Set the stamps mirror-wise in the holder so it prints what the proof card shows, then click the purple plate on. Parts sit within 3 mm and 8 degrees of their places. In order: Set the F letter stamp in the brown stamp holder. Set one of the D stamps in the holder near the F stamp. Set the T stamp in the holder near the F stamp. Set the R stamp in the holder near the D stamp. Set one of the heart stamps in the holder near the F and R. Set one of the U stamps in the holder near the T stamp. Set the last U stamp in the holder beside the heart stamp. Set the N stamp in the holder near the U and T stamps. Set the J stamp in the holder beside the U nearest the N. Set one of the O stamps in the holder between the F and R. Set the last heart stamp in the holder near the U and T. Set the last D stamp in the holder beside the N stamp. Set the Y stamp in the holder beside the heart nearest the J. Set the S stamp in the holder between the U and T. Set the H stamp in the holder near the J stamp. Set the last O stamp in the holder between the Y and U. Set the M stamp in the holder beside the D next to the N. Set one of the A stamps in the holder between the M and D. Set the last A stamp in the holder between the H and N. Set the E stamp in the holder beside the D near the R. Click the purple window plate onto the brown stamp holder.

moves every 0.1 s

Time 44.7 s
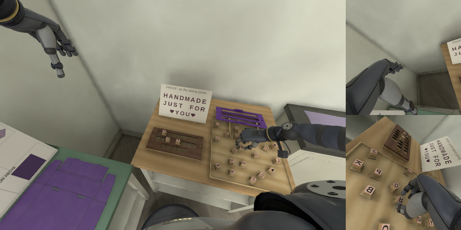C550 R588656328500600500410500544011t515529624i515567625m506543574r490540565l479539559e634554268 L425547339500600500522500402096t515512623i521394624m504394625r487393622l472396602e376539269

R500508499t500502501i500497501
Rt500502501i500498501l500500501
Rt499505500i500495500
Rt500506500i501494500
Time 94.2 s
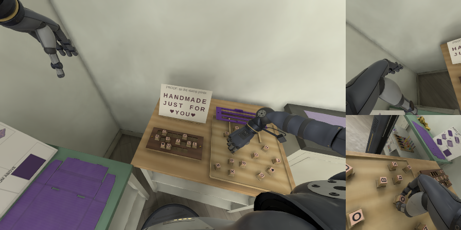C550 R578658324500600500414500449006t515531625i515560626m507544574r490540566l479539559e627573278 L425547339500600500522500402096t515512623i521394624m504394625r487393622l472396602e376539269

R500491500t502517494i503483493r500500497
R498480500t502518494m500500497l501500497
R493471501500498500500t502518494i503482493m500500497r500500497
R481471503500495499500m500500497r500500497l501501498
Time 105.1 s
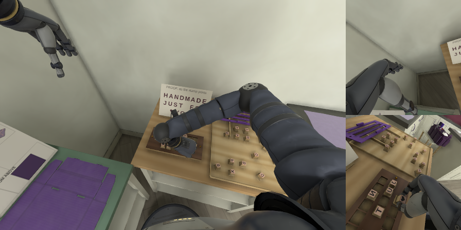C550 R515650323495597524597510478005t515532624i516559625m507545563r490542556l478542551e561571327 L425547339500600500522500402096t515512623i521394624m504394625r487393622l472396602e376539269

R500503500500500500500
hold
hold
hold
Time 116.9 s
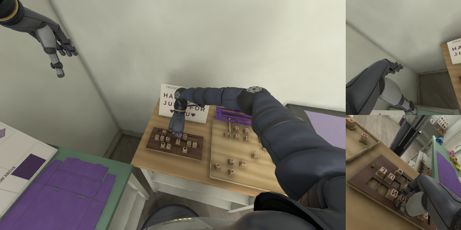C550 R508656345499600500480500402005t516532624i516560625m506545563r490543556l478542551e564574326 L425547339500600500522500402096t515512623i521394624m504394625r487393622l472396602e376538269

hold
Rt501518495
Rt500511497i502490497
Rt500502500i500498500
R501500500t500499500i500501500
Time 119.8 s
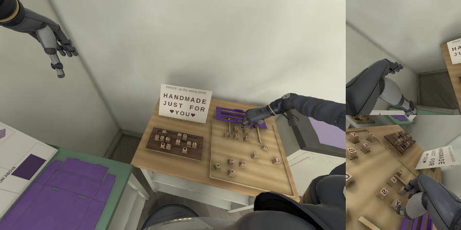C550 R603651355500600500401500511017t515524625i515570625m506543574r490540566l479539560e624563289 L424547339500600500522500402096t515512623i521394624m504394625r487393622l472396602e376539269

R503503500
hold
R499500500
hold
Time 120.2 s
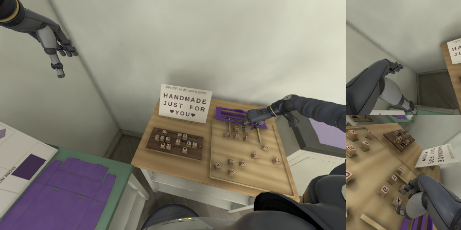C550 R604652355499600500401499512017t515524625i515570625m506543574r490540566l479539560e624564289 L424547339500600500522500402096t515512623i521394624m504394625r487393622l472396602e376539269

R499501500t500501500
R499505500t500507499i500495499r500500499l500500499
R499509501t500501500i500499500r500501500
R500512501t500507498i500494499r500501499
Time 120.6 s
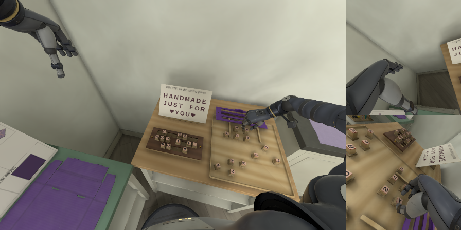C550 R604654355499600500401499512012t515528624i515567625m506543574r490540565l479539559e624565290 L424547339500600500522500402096t515512623i521394624m504394625r487393622l472396602e376539269

R500512501t499500500i500501500r500500501
R500509500t500503500i500497500
R500506500500500499500i500498501
Rt500503501
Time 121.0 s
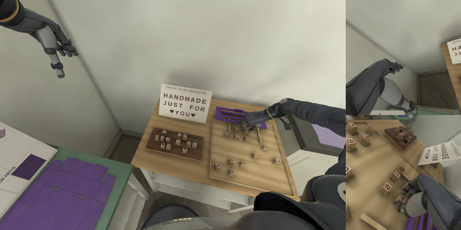C550 R604658355500600500401500512009t515530624i515565625m506543574r490540566l479539559e622567291 L424547339500600500522500402096t515512623i521394624m504394625r487393622l472396602e376539269

Rt500503500i500496500
Rt500504500i500495500
R500498499t500505500i500495500
R500495499t500505499i500495499r500500499
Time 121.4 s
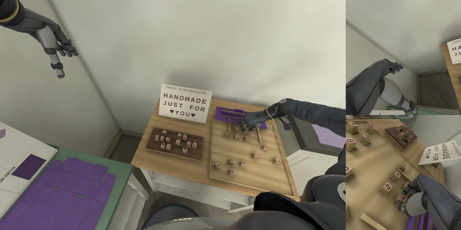C550 R604658355500600500401500512005t515532625i515562626m506543574r490540566l479539559e622567291 L425547339500600500522500402096t515512623i521394624m504394625r487393622l472396602e376539269

R499488500t501511496i502489496m500500497r500500497l500501498
R497476499500501500500t502517493i503483493l501500497
R490469497500505500500i503484494m500500497r500500497l501501497
R478472493500512500500t502518494i503484494m500500497r500500497l501501498
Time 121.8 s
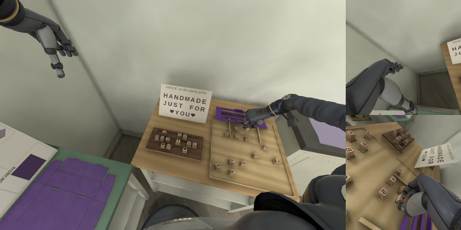C550 R602649354500600500401500515004t515534624i516561625m506544571r490540563l479539556e626562286 L424547339500600500522500402096t515512623i521394624m504394625r487393622l472396602e376538269

R465480489500518500500m500500497r500500497l500500498
R454490486500523500500m500500497r500500497l500500498
R450496485500525500500
R456499487500521501500m500500497r500501497l500501498
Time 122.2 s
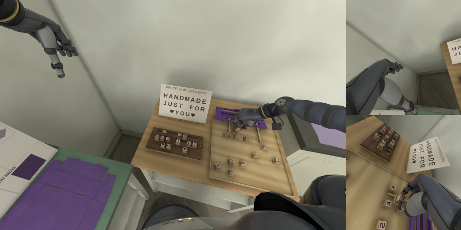C550 R584644349502600500411501545003t515534624i516561625m507544568r490540560l479540554e631557277 L424547339500600500522500402096t515512623i521394624m504394625r487393622l472396602e376539269

R466499490500517501500
R471500491500515501500
R472500491500515501500m500501497r500501498l500501498
R472500491500515501500
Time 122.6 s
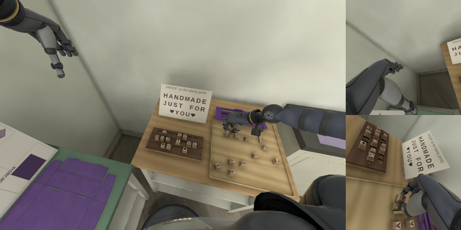C550 R570644345500600500424500565004t515534624i516561625m507544565r490541557l478541552e631556276 L424547339500600500522500402096t515512623i521394624m504394625r487393622l472396602e376538269

R471500491499514500500
R471500491499514500500r499502499
R472500493500515500500
R471500492500516501500
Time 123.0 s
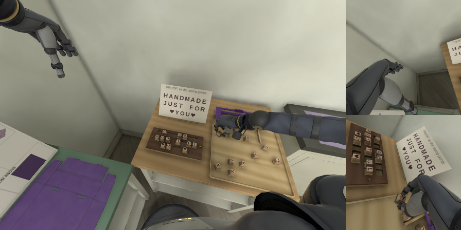C550 R558644341500600499439501579004t515534624i516561625m507545563r490543556l478542551e630559279 L425547339500600500522500402096t515512623i521394624m504394625r487393622l472396602e376538269

R460500489498522502500
R447500485496528503500e478532532
R439499484496531505500
R438499483496533507500
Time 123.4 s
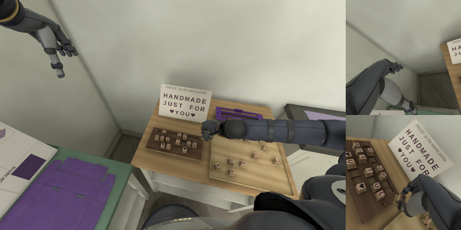C550 R536644334494600495473503596004t515534624i516561625m507545563r490543556l478542551e621571292 L424547339500600500522500402096t515512623i521394624m504394625r487393622l472396602e376538269

R441499483496532507500
R446501483496530507500e445543533
R458504485497523507500e454534521
R471507490498516507500e469525509
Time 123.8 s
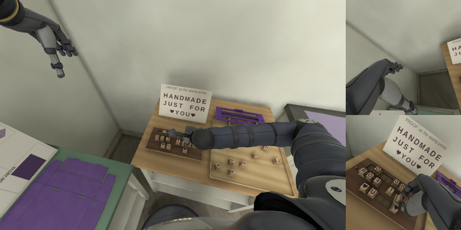C550 R513644327481598495514508599004t515534624i516561625m507545563r490543556l478542551e600589305 L425547339500600500522500402096t515512623i521394624m504394625r487393622l472396602e376538269

R486513495498509505500e484516501
R496516498499504502500e494509497
R500514499
R500508500
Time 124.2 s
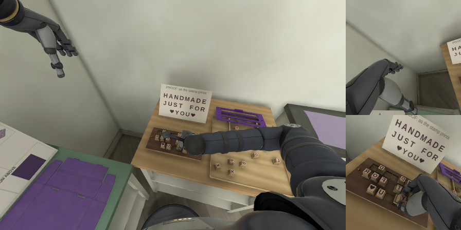C550 R509650326476597495522510597004t515534624i516561625m507545563r490543556l478542551e595594304 L425547339500600500522500402096t515512623i521394624m504394625r487393622l472396602e376539269

R500504500
hold
hold
Rt503517495
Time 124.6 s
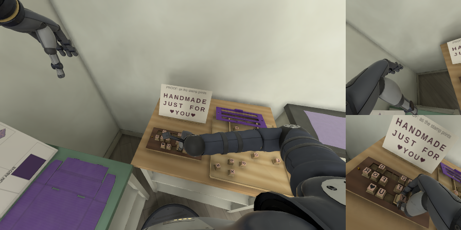C550 R509651326476597495522510597004t515534624i516561625m507545563r490543556l478542551e595595304 L425547339500600500522500402096t515512623i521394624m504394625r487393622l472396602e376539269

hold
hold
R500502499500501501500
R501504498500503501500
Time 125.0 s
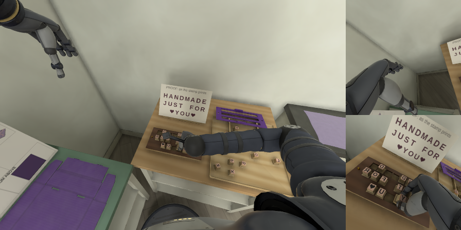C550 R509652326475597495523511597004t516534624i516561625m507545563r490543556l478542551e596595304 L424547339500600500522500402096t515512623i521394624m504394625r487393622l472396602e376539269

R501505498
R500505499
R501504500
R502502500
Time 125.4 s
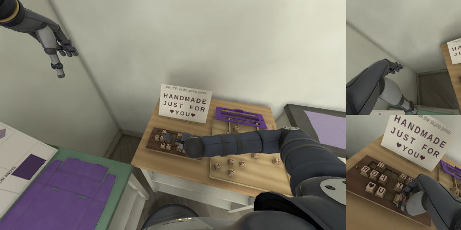C550 R509654325475597496525511596004t516534624i516561625m507545563r490543556l478542551e595596303 L424547339500600500522500402096t515512623i521394624m504394625r487393622l472396602e376539269

R502502500500500499500
R500503500501500497500
R498503499502499493500
R496504499502499488500
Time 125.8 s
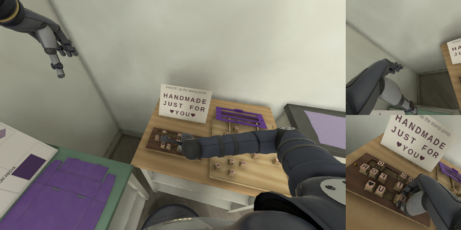C550 R509655325482598497524507597004t516534624i516561625m507545563r490543556l478542551e593597304 L424547339500600500522500402096t515512623i521394624m504394625r487393622l472396602e376539269

R494505499502500485500
R493504499503500485500e468506513
R496502500502500490500
R499500500
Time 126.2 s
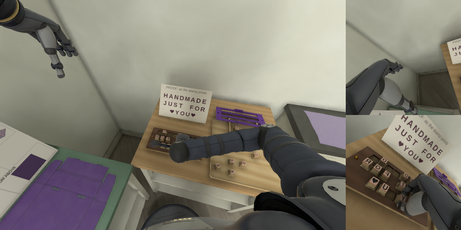C550 R508656325500600500525500597004t516534624i516561625m507545563r490543556l478542551e582599308 L425547339500600500522500402096t515512623i521394624m504394625r487393622l472396602e376539269

hold
hold
Rt502513496i501487496
Rt500504499i500496499
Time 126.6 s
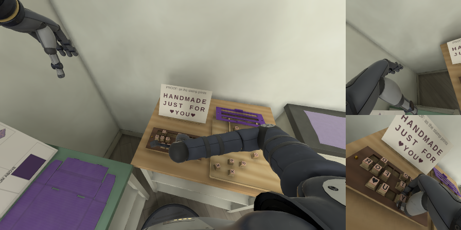C550 R508656325500600500525500597004t516534624i516561625m507545563r490543556l478542551e582599308 L425547339500600500522500402096t515512623i521394624m504394625r487393622l472396602e376539269

R500499500t500499500i500501500
Rt500498500i501502500
R500499500t500497500i500503500
R500498500t500496500i500504500
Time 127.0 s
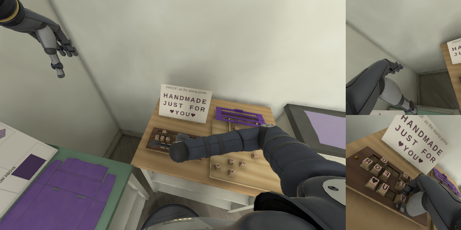C550 R508656325500600500525500597009t515531625i516565626m507545563r490543556l478542551e582599308 L424547339500600500522500402096t515512623i521394624m504394625r487393622l472396602e376539269

R500495500t500496500m500500501
R500490500t500496500m500499505r500499502l500499501
R503481500t500495500i500502500m500500506r500498506l501498505
R508475501i499502500m500500506r500499505l500499504
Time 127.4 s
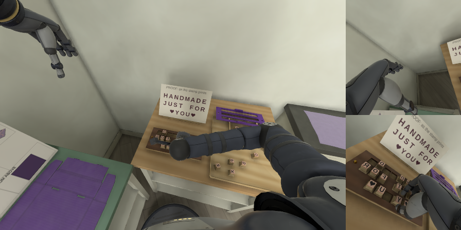C550 R509650325500600500525500597016t515525625i516568626m507544568r490541560l478540554e583598309 L425547339500600500522500402096t515512623i521394624m504394625r487393622l472396602e376539269

R521479504t500498500m500500506r501497504l500499503
R535487506500499500500m500499504r500498504l501498503e536480494
R551494509m500499503e551473485
R561498511r500500502l501499502e560469474
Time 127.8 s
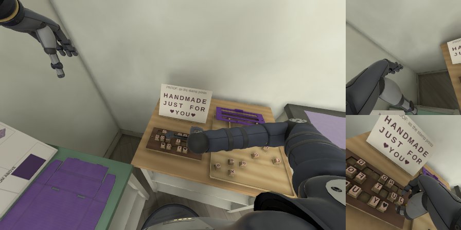C550 R526645329500600500524500597017t515524625i515569626m507543573r490539564l479538557e597590306 L425547339500600500522500402096t515512623i521394624m504394625r487393622l472396602e376538269

R566500511500499500500m500500502r500501501l500500501e560464466
R567500511r500501501l500501501
R566500511500499500500r500501501
R566500511l500501501
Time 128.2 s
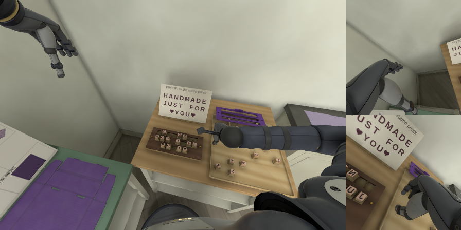C550 R555645334500600500523500597017t515524625i515569626m507543574r490540565l479539559e621573290 L424547339500600500522500402096t515512623i521394624m504394625r487393622l472396602e376538269

R567500512r500500501
R567500512500499500500
R566503512
R564507512
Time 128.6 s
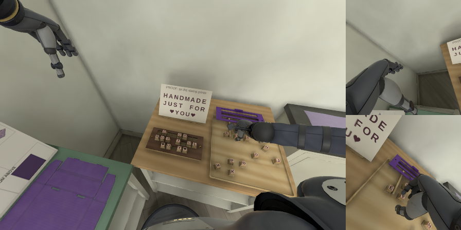C550 R584646339500600500522500598017t515524625i515569626m507543574r490540566l478539559e632558273 L424547339500600500522500402096t515512623i521394624m504394625r487393622l472396602e376538269

R556512510
R544515508
R527513505500499500500
R514508502
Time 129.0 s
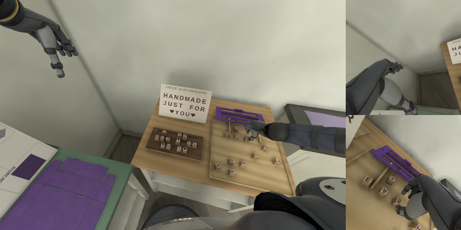C550 R600651342499600500521500598017t515524625i515569626m507543574r490540566l478539559e634553267 L424547339500600500522500402096t515512623i521394624m504394625r487393622l472396602e376538269

R505503501
hold
hold
hold
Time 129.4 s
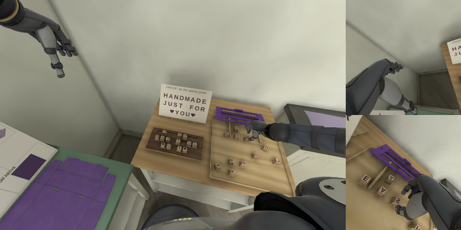C550 R601652342500600500521500598017t515524625i515569626m507543574r490540566l478539559e634553267 L424547339500600500522500402096t515512623i521394624m504394625r487393622l472396602e376538269

R499504500t500502500i500499500
R499509500t500507499i500494499m499500499r500500499
R499512500t500501500i500499500m499500500r500501500
R499513500t500506499i501494499m500500499r500500499
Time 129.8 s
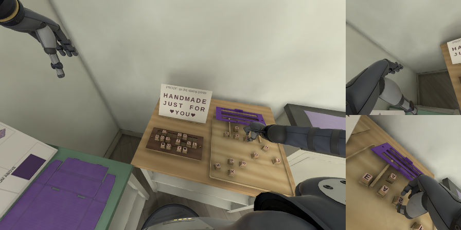C550 R600656342500600500521500598012t515528624i515566625m506543574r490540566l478539559e634555269 L424547339500600500522500402096t515512623i521394624m504394625r487393622l472396602e376538269

R500511500t500502500i500498500m500501500r500500501
R500507500t500504500i500496500
R500503500t500503500i500497500m500500501
R500501500t500503500i500496500
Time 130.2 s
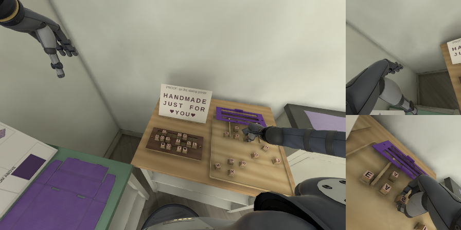C550 R601658342500600500521500598007t515531624i516563625m506544574r490540567l478539559e633557270 L424547339500600500522500402096t515512623i521394624m504394625r487393622l472396602e376538269

Rt500499500i500499500
R500499500t500506498i500494498m500500499r500500499
R500496500t501512496i502488496m500500497r500500497l501500497
R500491500t501517495i502485495
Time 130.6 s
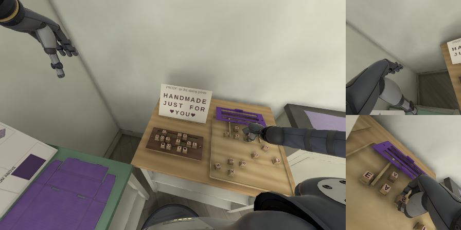C550 R601657342500600500521500598004t515533624i516561625m506544573r490540565l479539558e633557270 L424547339500600500522500402096t515512623i521394624m504394625r487393622l472396602e376538269

R498480500500498500500m500500497r500500497
R494470499500495500500m500500497r500500497l501500498
R485470498500485500500i503485495m500500497r500500497l500500498
R475477497500475500500m500500497r500500497l500500498
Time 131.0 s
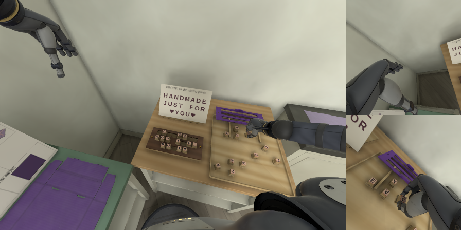C550 R596646342500600500505500600004t515533624i516561625m506544569r490540561l479539555e634551266 L424547339500600500522500402096t515512623i521394624m504394625r487393622l472396602e376538269

R470487498500469500500m500500497r500500497l500500498
R468496497500467500500
R468500497500466500500t502515495m500500497r500501497l500501498
R469500498500468500500
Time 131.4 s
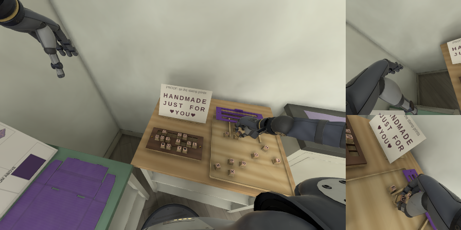C550 R582644341500600500458500591004t515533624i517561625m507544566r490540558l479540552e634551266 L424547339500600500522500402096t515512623i521394624m504394625r487393622l472396602e376538269

R471500498500469500500m500500497
R471500497500470500500
R470500497500469500500m500501498r499501499l500501499
R466500497500466500500
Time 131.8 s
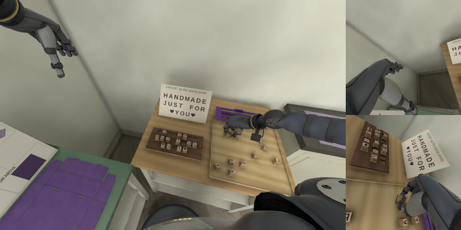C550 R569644340500600500422500563004t515533624i517561625m507544563r490541557l478541551e633556271 L425547339500600500522500402096t515512623i521394624m504394625r487393622l472396602e376538269

R464500496500463500500e490519524
R459500496499458500500r500502499e486520531
R454499496499452500500
R449500496497449499500
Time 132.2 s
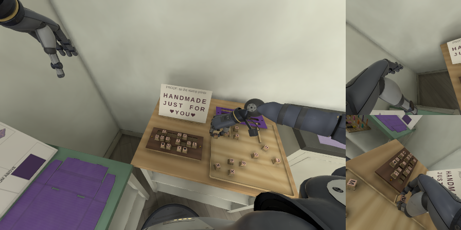C550 R551644338501600499400501502004t515533624i517561625m507545563r490543556l478541551e626566284 L424547339500600500522500402096t515512623i521394624m504394625r487393622l472396602e376538269

R448500496496448498500
R448500496495448495500
R448500496495448493500e433519558
R448500495496449492500e426509554
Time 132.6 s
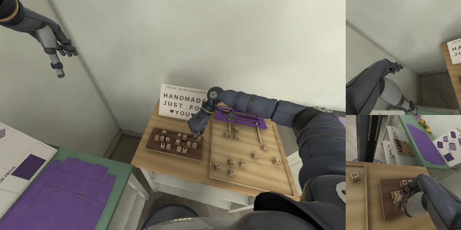C550 R528644336510599496428505431004t515533624i517561625m507545563r490543556l478541551e603578308 L424547339500600500522500402096t515512623i521394624m504394625r487393622l472396602e376538269

R450500494498452491500t503515495l500501500
R459502495499460491500
R470505496500471492500
R483511497501483495500
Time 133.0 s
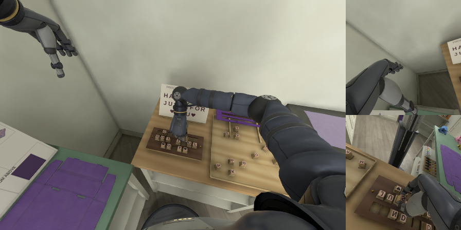C550 R513646334523597504474510404004t516533624i517561625m507545563r490543556l478542551e575579322 L425547339500600500522500402096t515512623i521394624m504394625r487393622l472396602e377538269

R493516498501493497500
R499515499500498499500
R501511500
R500506500
